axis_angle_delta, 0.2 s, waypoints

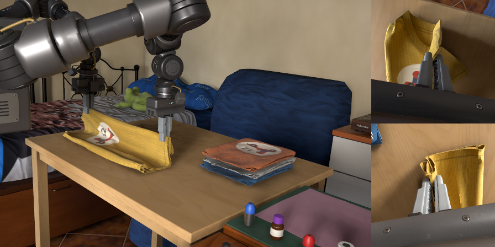R 491 -254 871, 0 0 -100, -100 -4 0, 7. L 464 164 871, 0 0 -100, 100 4 0, 5. Base. Camera -205 -1117 1193, 65 72 -24, 75 -66 5

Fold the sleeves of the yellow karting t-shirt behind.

right position: -2.1 -0.1 2.3; rotation: -0.04 0.99 -0.14 0.2
left position: -2.1 -0.1 2.2; rotation: 0.09 0.99 0.12 0.2; gripper: 0.6
base: 0.0 0.0 0.0
